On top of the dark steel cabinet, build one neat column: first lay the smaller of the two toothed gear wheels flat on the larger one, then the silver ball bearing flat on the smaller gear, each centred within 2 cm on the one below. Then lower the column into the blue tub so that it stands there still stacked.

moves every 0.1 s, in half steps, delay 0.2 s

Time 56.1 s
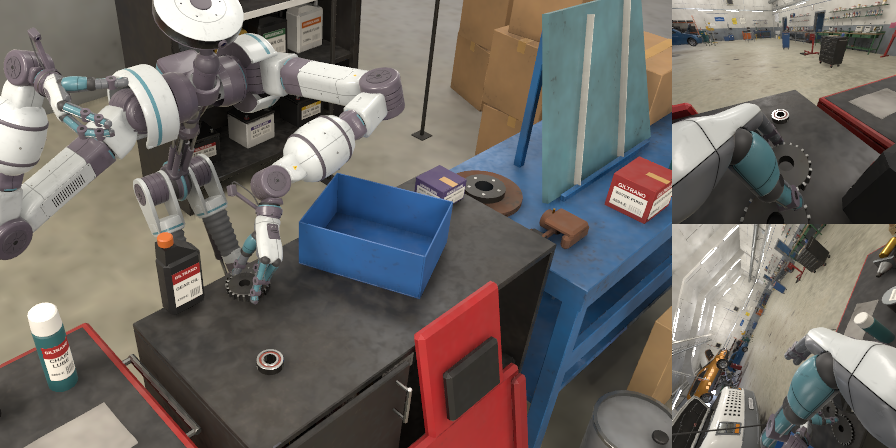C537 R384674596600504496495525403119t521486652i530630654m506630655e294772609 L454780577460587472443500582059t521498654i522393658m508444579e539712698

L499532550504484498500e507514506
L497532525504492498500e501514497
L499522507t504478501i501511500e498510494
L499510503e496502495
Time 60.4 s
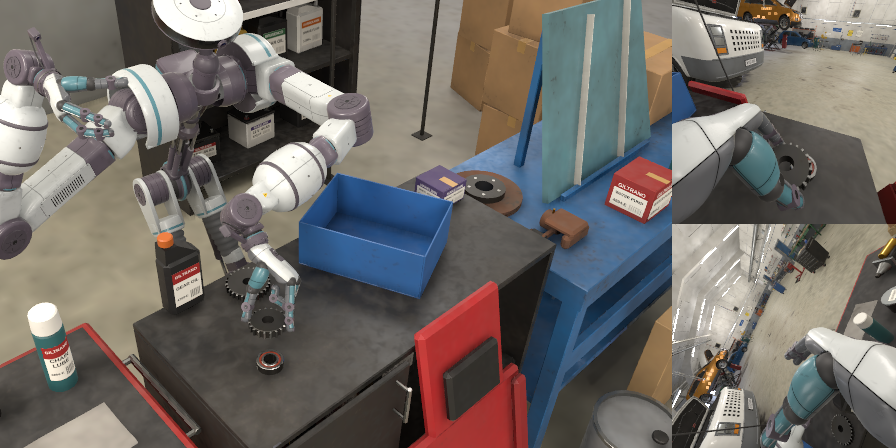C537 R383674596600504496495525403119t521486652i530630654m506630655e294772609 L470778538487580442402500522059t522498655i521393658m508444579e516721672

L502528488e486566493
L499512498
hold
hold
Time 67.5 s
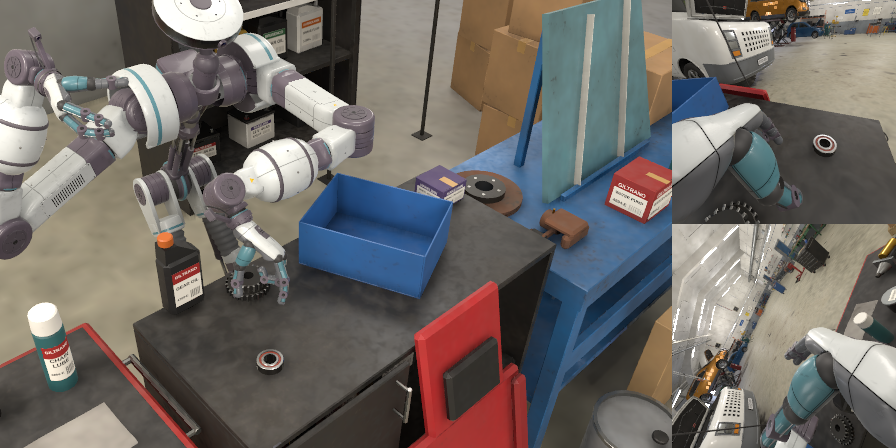C537 R384674596600504496495525403119t521486652i530630654m506630655e294772609 L464775553492589454401499516054t522493653i522391655m508446593e512730669

L524532412497488499500t500501500i500499500m500500501
L518540434497490497500
L510542461
L505532481
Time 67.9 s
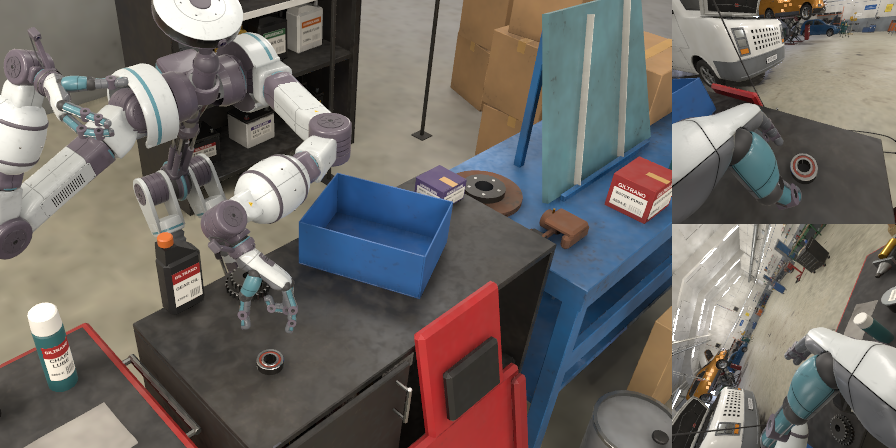C537 R383674596600504496495525403119t521486652i530630654m506630655e294772609 L469780533496589454400499507051t522491653i522393655m508446593e498733661

L502520495
hold
hold
hold
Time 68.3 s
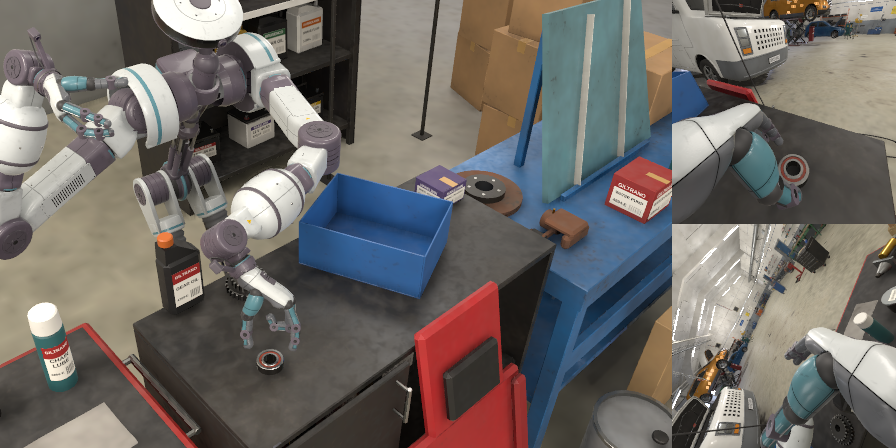C537 R383674596600504496495525403119t521486652i530630654m506630655e294772609 L470785529498588453400500505052t522492653i522392655m508446593e495736660

L497510493
L496520486
L495530483501500502500
L498534484e481512491
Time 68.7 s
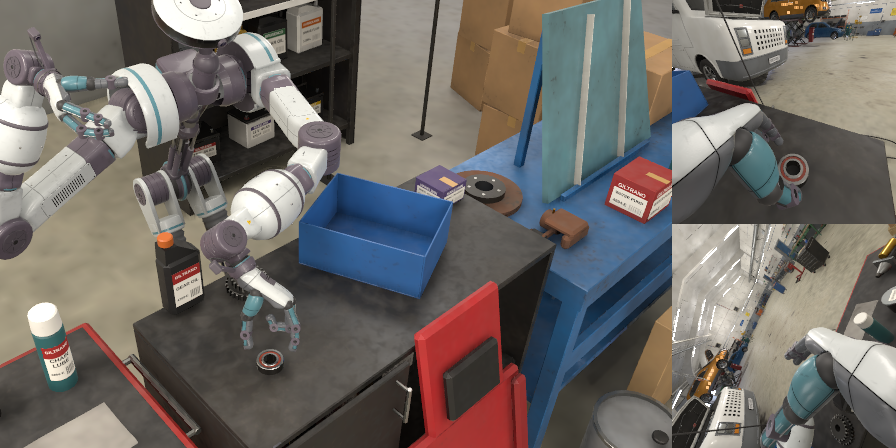C537 R383674596600504496495525403119t521486652i530630654m506630655e294772609 L470786529498588453400500505052t522492653i522392655m508446593e494737659

L497530488
L498522494
L499510498
hold
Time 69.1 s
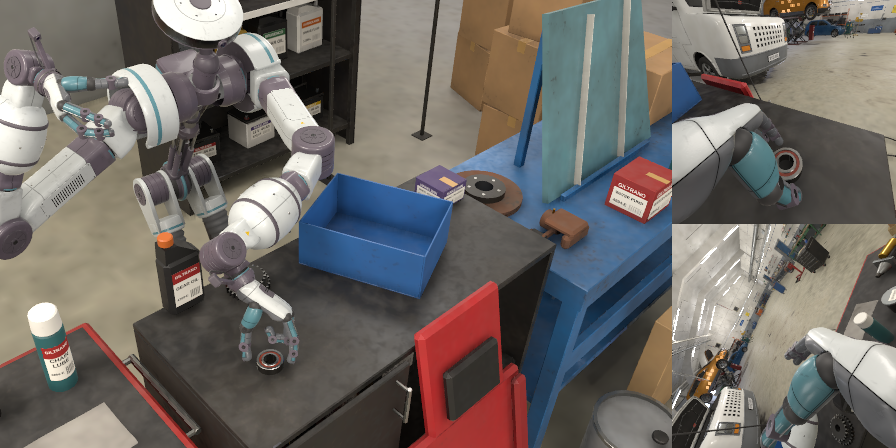C537 R383674596600504496495525403119t521486652i530630654m506630655e294772609 L469792526497588453400500505052t522492653i522392655m508446593e491739658

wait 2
Lt500497500i500503500
L500500500t500493500i500507500
Lt500490500i500510500
Lt500489500i500511500
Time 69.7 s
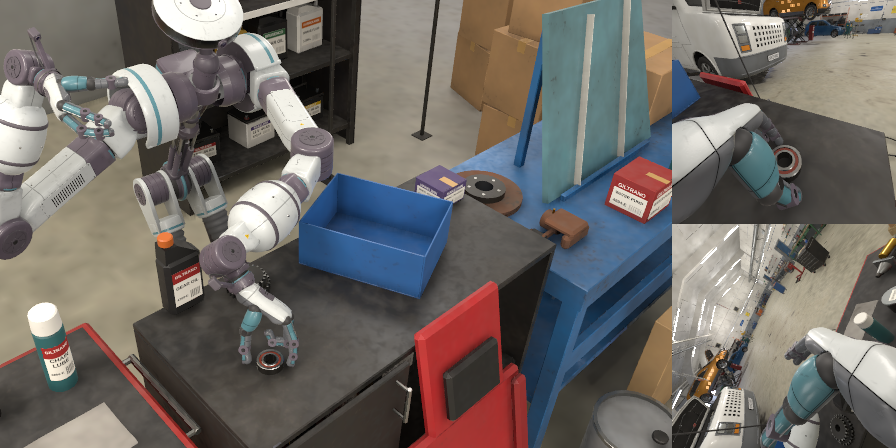C537 R383674596600504496495525403119t521486652i530630654m506630655e294772609 L469793526497588453400500505050t522491653i522394655m508446593e491740658

Lt499490500i500511500
Lt500490500i500499500
Lt500499500i500504500m500500499
Lt501490498i502514498m500500496
